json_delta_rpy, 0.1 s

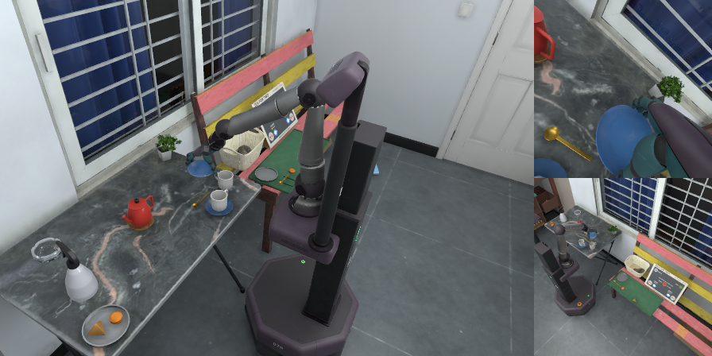R 488 76 854, -10 -1 -100, 99 4 -10, 96, tips -1 7 125, 21 126 111, 4 126 112, -12 125 110, -29 121 89. Base. Camera -244 1042 1771, 33 -71 -62, -88 -47 7

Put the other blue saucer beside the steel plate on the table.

{"arm": {"position": {"x": -5.0, "y": 23.8, "z": -1.1}, "rotation": {"roll": 0.2, "pitch": -0.3, "yaw": 1.3}, "grip": 0.93}}
